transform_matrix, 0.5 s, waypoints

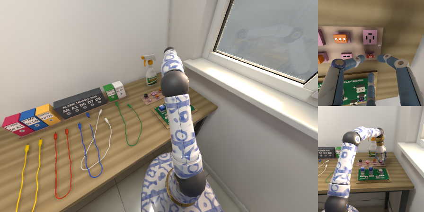R 604 -136 917, 5 -15 -99, -19 -97 14, 46, tips 0 -26 147, 22 13 147, -36 21 146. Camera 17 129 1398, 66 -19 -73, -27 -96 0
matrix: 0.980 -0.193 0.045 0.604 -0.185 -0.972 -0.147 -0.136 0.072 0.136 -0.988 0.917; gripper: 0.046; thumb: 0.000 -0.026 0.147; index: 0.022 0.013 0.147; middle: -0.036 0.021 0.146

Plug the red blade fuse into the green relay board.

matrix: 0.998 0.030 0.060 0.606 0.038 -0.991 -0.131 -0.135 0.056 0.133 -0.990 0.920; gripper: 0.026; thumb: 0.000 -0.017 0.144; index: 0.011 0.007 0.142; middle: -0.020 0.011 0.144
